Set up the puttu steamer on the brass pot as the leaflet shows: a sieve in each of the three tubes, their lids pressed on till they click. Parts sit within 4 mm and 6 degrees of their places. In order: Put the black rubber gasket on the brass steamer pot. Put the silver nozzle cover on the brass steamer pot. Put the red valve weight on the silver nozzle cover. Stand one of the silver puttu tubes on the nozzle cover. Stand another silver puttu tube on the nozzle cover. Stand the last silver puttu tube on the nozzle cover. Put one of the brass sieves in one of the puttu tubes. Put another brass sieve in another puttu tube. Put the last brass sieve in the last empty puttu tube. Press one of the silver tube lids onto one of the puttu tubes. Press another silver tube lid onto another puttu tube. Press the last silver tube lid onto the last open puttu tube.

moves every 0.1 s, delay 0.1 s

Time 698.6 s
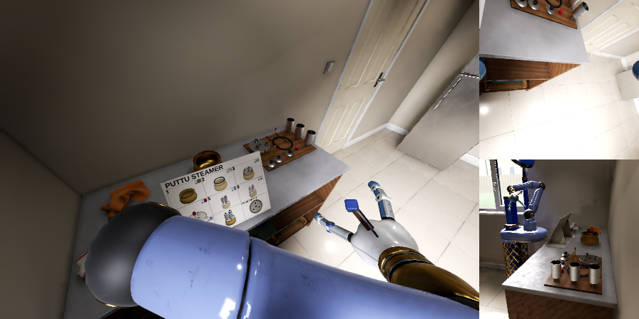C543 R573589298526555579595472489142t500418647i571541647m429541647e478549267

hold
R500497500
R500490500e500491500
R500482500e500482500
R500477500e500478500
R500476500e500479500
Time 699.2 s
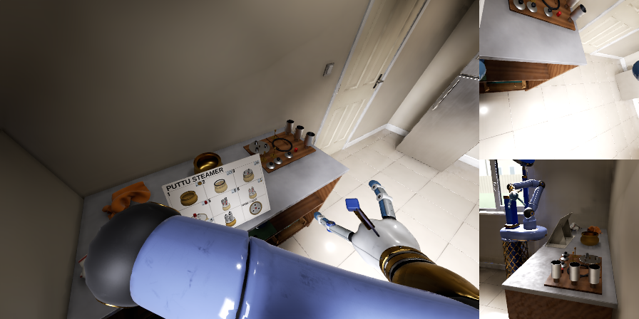C543 R573588298526555579595472489142t500418647i571541647m429541647e478549267

R500477500e500479500
R501480500e500479500
R500486500e501480500
hold
hold
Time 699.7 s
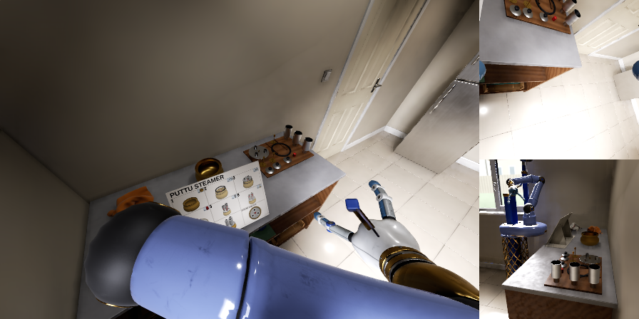C543 R573589297526555579595472489142t500418647i571541647m429541647e478549267

hold
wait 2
R501500501
R502501503498499501500
R503503506496497502500e507496494
R505504512492495503500e512493489
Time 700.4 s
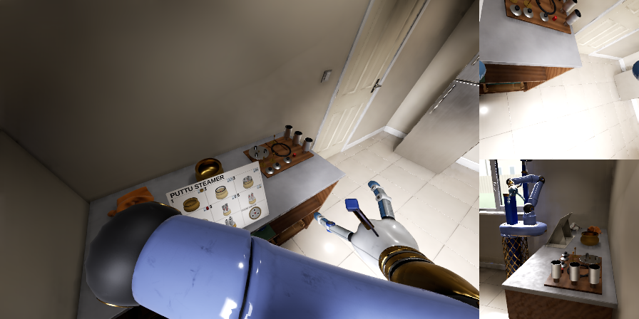C543 R574589298525556579596472490142t500418647i571541647m429541647e479548267

R508506518488492504500e519490486
R509508527484490504500e527487485
R509508536482488503500e532486486
R507507547481485500500e538485490
R502506559481483496500e541486494
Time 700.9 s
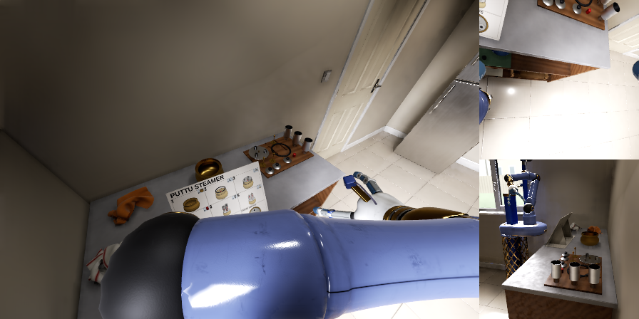C543 R577594310508576565597479512142t500418647i571541647m429541647e491542260

R493504572483481492500e542487500
R479501584487479489500e542488507
R462499592492477488500e539490515
R443497595497476487500e534492521
R423496592502476488500e527495525
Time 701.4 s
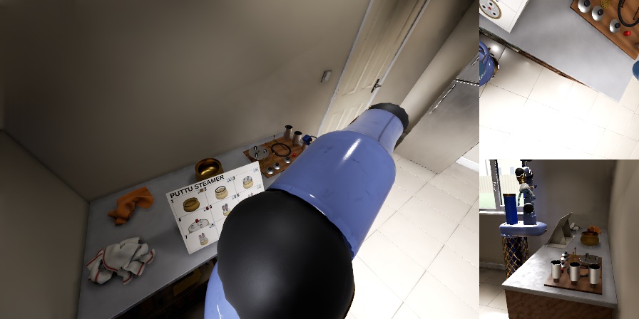C543 R569596350501591541582476552142t500418647i571541647m429541647e514535263

R405495583506475491500e519497528
R394494568508476495500e512499529
R389493551509477498500
R393493534510479501500
R405493520509483503500
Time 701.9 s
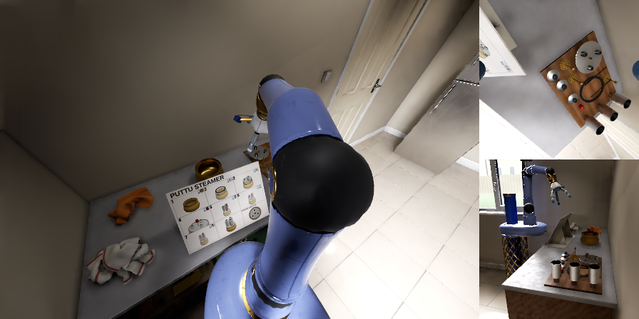C543 R519594391496589546548461579142t500418647i571541647m429541647e524534280

R423493509507486504500
R445495503505490504500
R470497500503494502500
R489499500
hold
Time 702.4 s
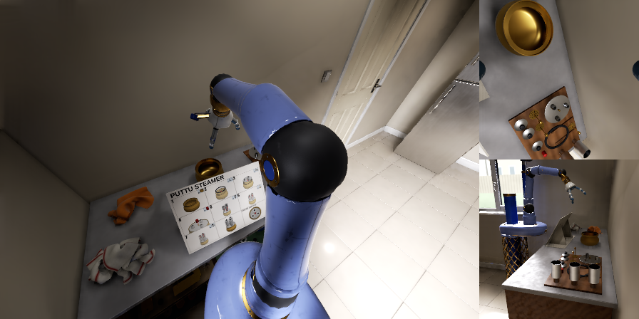C543 R483591397482583553531454583142t500418647i571541647m429541647e523535287

R501500500500500501500
R501499500
hold
Rt500495497i505503497m495503497
R500500500t500485491i513508492m487508492
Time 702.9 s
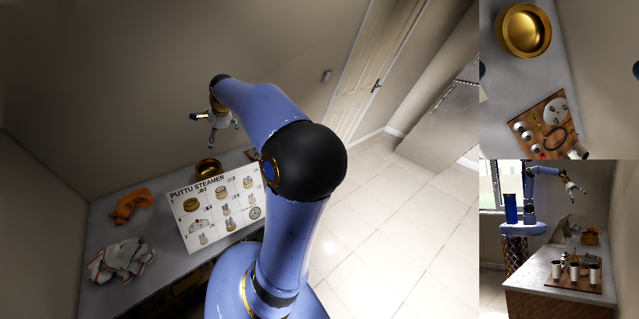C543 R482591397481583553531454583142t500418647i571541647m429541647e523535287

Rt500477485i520512486m480512486
Rt500478484i520511485m480511485
Rt500486488i514508488m486508488
Rt500495494
hold
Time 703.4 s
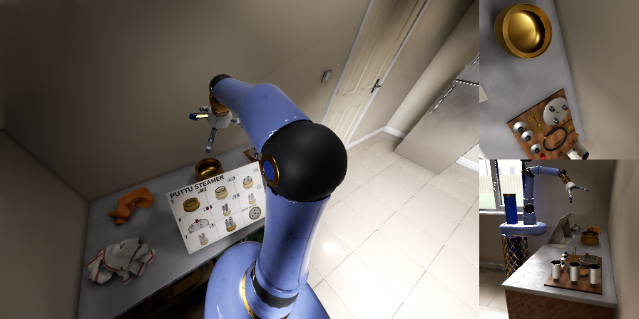C543 R482591397481583553531454583142t500392629i593554631m407554631e523535287

hold
hold
B500497500
B501491501
B501485502
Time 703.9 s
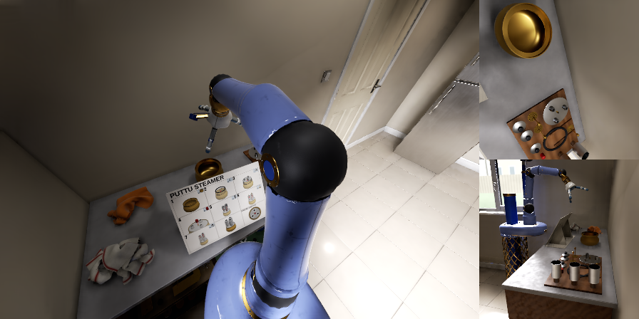C543 R482591397481583553531454583142t500392627i596555628m404555628e523535287

B501480502
B502475502
B502469503
B502464504
B503459504
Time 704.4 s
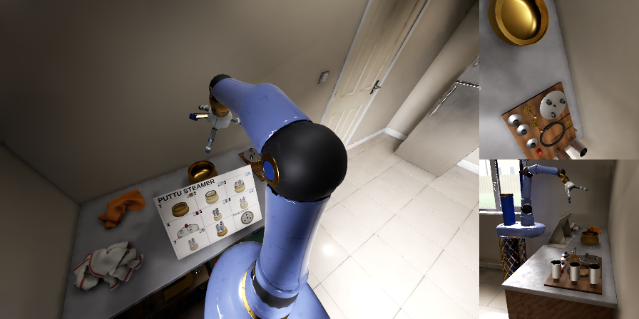C543 R482591397481583553531454583142t500392627i596555628m404555628e522535286

B503455504
B503451505
B504448505
B504445505
B504443506
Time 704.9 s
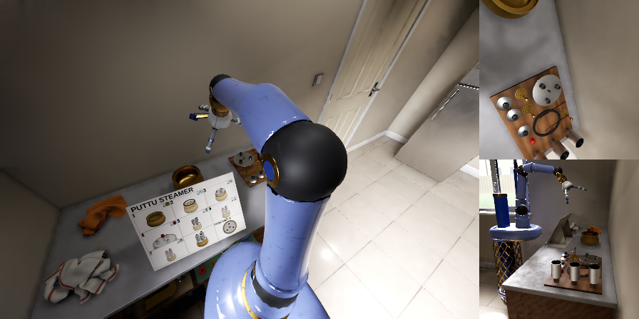C543 R482591397481583553531454583142t500392627i596555628m404555628e521535286

B504441506
B505439506
B505438506
B504439506
B504440506
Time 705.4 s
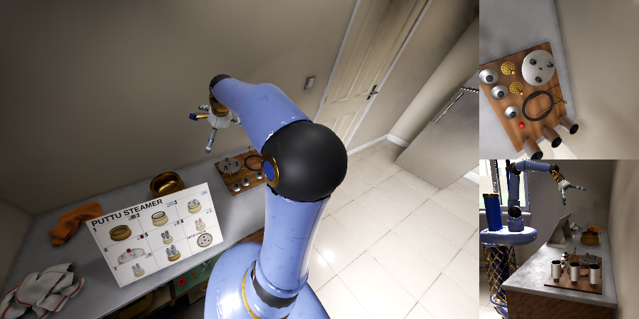C543 R482591397481583553531454583142t500392627i596555628m404555628e520535286

B504440506
B504441506
B504444506
B504447505
B504449505
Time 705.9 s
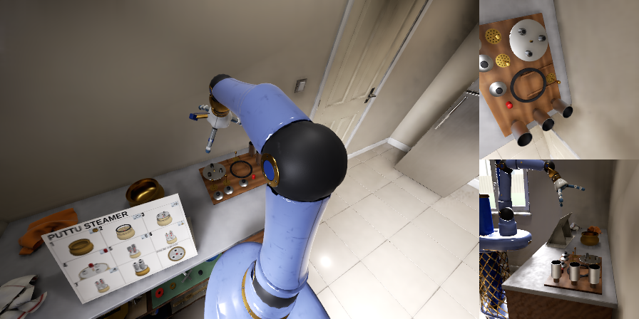C543 R482591397481583553531454583142t500392627i596555628m404555628e523535287

B503453505
B503457504
B503462503
B502467503
B502472503
